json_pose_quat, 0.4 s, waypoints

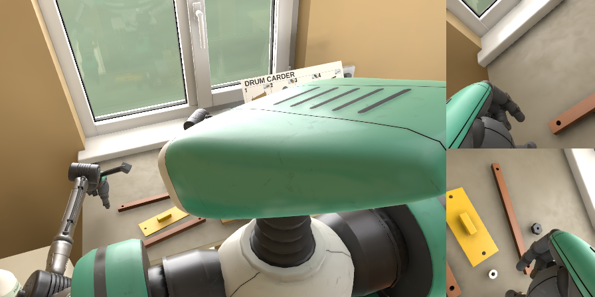R 583 11 946, -24 -23 -94, 72 61 -33, 17, tips 15 25 124, 15 69 125, 6 44 74, -10 40 66, -21 39 60. L 641 280 906, -1 1 -100, -100 -2 1, 17, tips 15 -24 125, 15 -70 125, 6 -43 74, -10 -40 66, -22 -39 60. Base. Camera -217 135 1655, 77 -22 -59, -31 -95 -5
{"right": {"position": [0.583, 0.011, 0.946], "rotation": [0.060, -0.415, -0.895, 0.155], "gripper": 0.017, "thumb": [0.015, 0.025, 0.124], "index": [0.015, 0.069, 0.125], "middle": [0.006, 0.044, 0.074], "ring": [-0.010, 0.040, 0.066], "little": [-0.021, 0.039, 0.060]}, "left": {"position": [0.641, 0.280, 0.906], "rotation": [0.003, -0.713, 0.701, 0.007], "gripper": 0.017, "thumb": [0.015, -0.024, 0.125], "index": [0.015, -0.070, 0.125], "middle": [0.006, -0.043, 0.074], "ring": [-0.010, -0.040, 0.066], "little": [-0.022, -0.039, 0.060]}, "base": [0.000, 0.000, 0.000]}

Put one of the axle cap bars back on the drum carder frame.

{"right": {"position": [0.624, -0.006, 0.916], "rotation": [0.034, -0.603, -0.795, 0.057], "thumb": [0.015, 0.024, 0.124], "ring": [-0.011, 0.040, 0.066]}, "left": {"position": [0.640, 0.263, 0.898], "rotation": [0.003, -0.716, 0.698, 0.007], "gripper": 0.018, "index": [0.015, -0.069, 0.125], "middle": [0.006, -0.044, 0.074], "little": [-0.021, -0.039, 0.060]}}
